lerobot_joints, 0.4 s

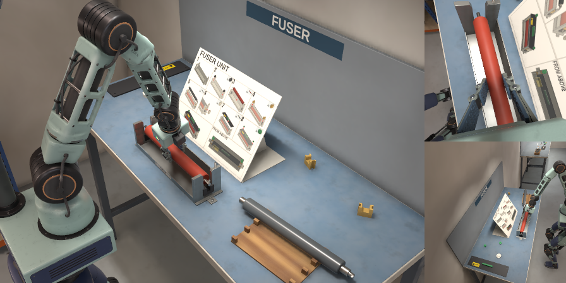R joints 13 24 25 133 48 11 -131, 436 156 68, 24 35 -91, 97 1 26, 39. Torso joints 389. Base. Camera -149 -879 1013, 46 65 -61, 81 -59 -2
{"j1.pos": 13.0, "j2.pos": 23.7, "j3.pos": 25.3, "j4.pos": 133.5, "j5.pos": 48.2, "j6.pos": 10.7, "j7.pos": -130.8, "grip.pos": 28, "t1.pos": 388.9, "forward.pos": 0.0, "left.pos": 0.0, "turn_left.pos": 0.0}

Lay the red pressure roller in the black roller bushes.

{"j1.pos": 16.6, "j2.pos": 27.6, "j3.pos": 29.2, "j4.pos": 133.6, "j5.pos": 49.4, "j6.pos": 6.9, "j7.pos": -133.9, "grip.pos": 22, "t1.pos": 389.1, "forward.pos": -0.1, "left.pos": -0.1, "turn_left.pos": 0.0}
